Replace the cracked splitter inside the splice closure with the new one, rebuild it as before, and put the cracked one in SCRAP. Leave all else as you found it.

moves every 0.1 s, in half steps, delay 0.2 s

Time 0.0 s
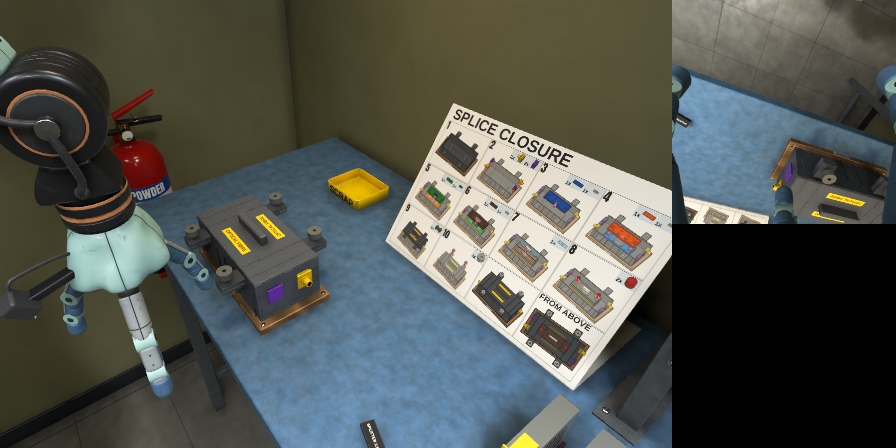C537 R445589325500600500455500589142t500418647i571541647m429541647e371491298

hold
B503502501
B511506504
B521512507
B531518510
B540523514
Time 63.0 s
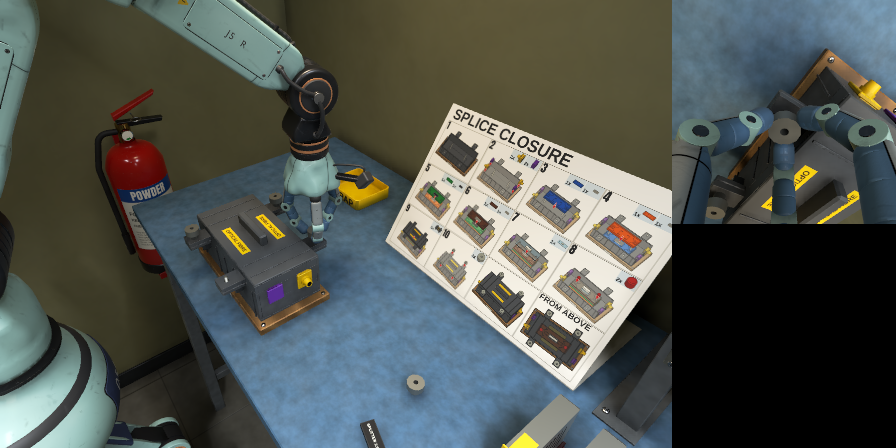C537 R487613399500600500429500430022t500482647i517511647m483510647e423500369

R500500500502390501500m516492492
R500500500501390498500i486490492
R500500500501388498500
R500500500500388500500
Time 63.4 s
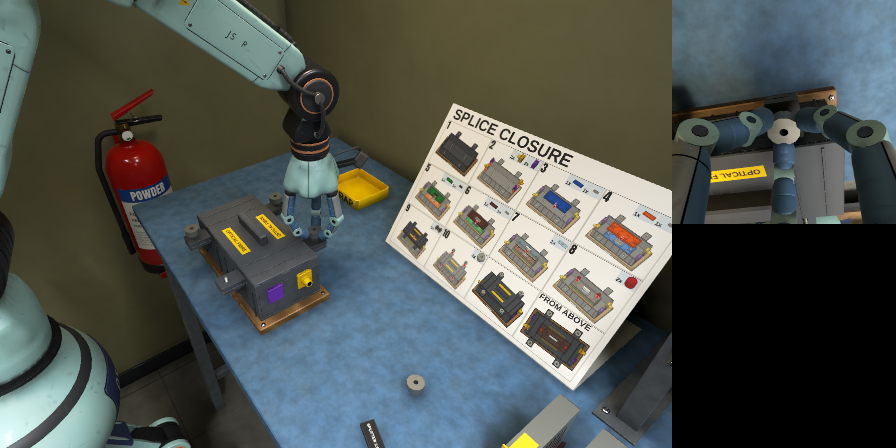C537 R487613399499600500502500400019t500483647i515510647m484509647e423500369

R500500500502390501500
R500500500502392501500
R500500500500390500500
R500500500501390498500
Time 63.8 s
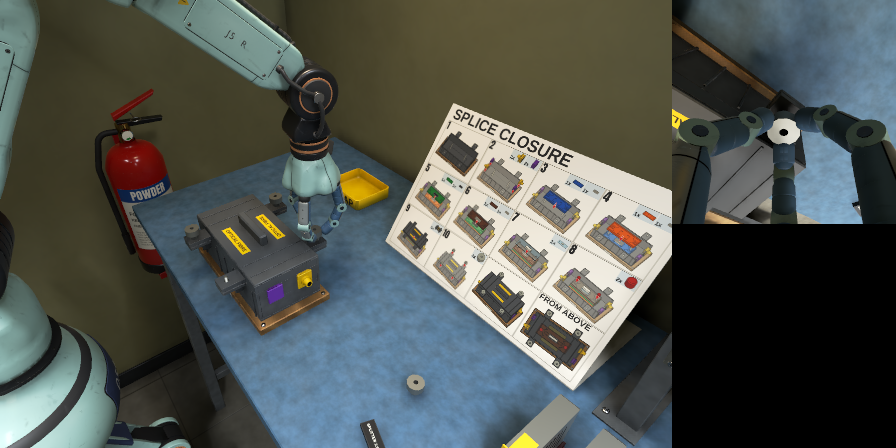C537 R487613399500600500577500436019t500483647i515509647m484509647e423500369

R500500500501388498500
R500500500500390500500
R500500500500390500500
R500500500502390501500
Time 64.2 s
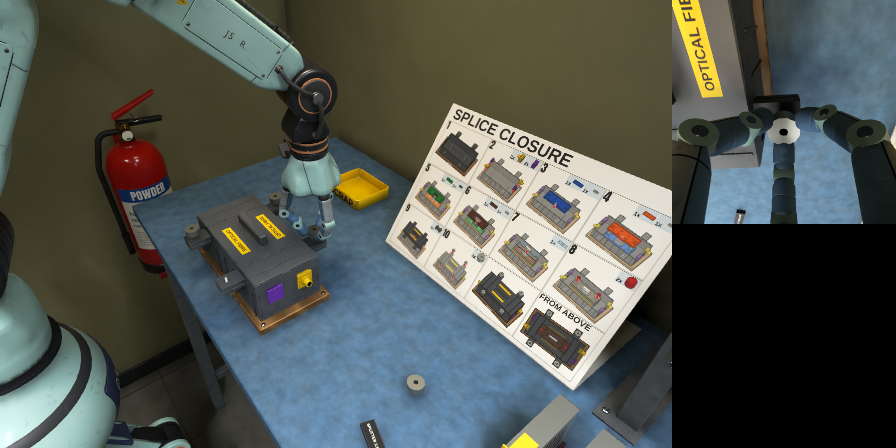C537 R487613399500600500600500503019t500483647i515509647m485509647e422500369

R500500500500390500500
R500500500500388500500
R500498500500388500500
R500500500500390500500
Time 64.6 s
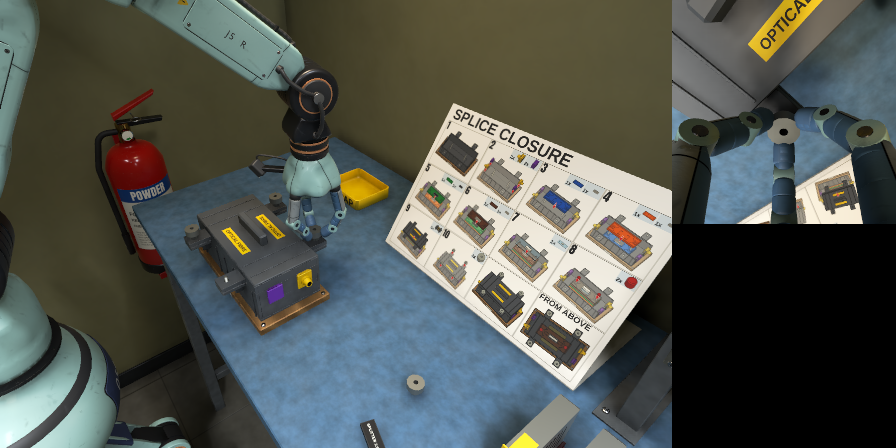C537 R487613399500600500556500583019t500483647i515509647m485509647e422500369

R500500500501388498500
R500498500503388499500
R500498500500390500500i487490492
R502500501500388500500
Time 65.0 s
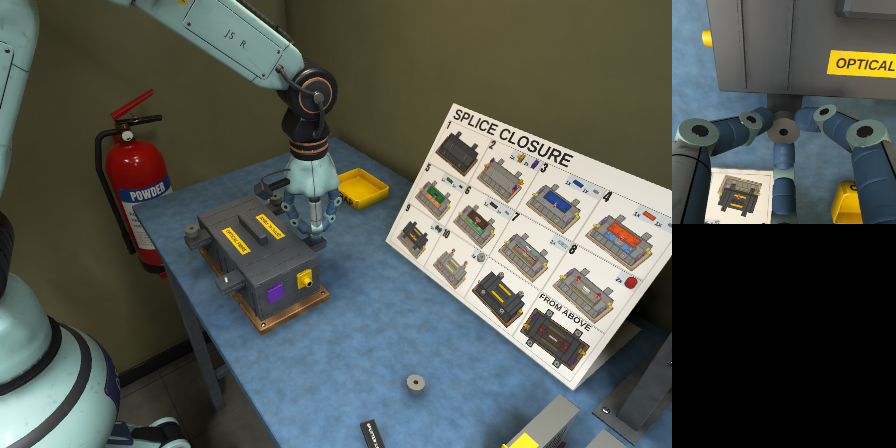C537 R487613399500600500475500597019t500483647i515509647m485509647e422500369

R500500500500390500500
R500498500500392500500
R500500500500390500500
R500500500503398499500
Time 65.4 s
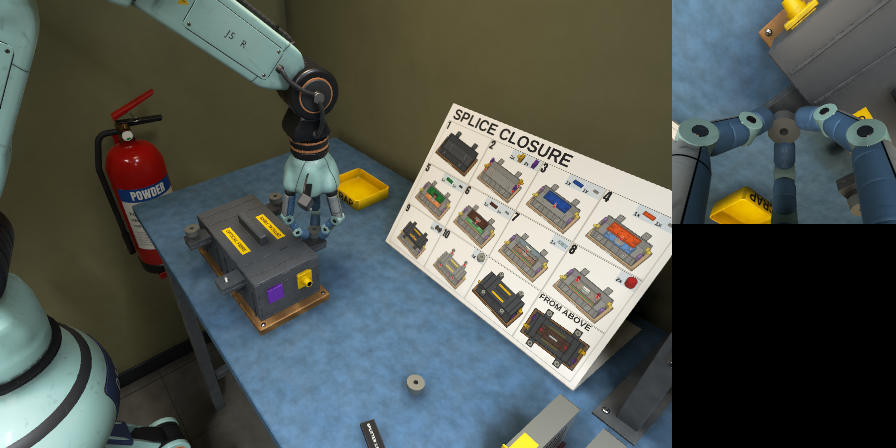C537 R487613399500600500416500555019t500483647i516509647m485509647e422500369

R500498500503436499500
R500500500500478500500
hold
hold
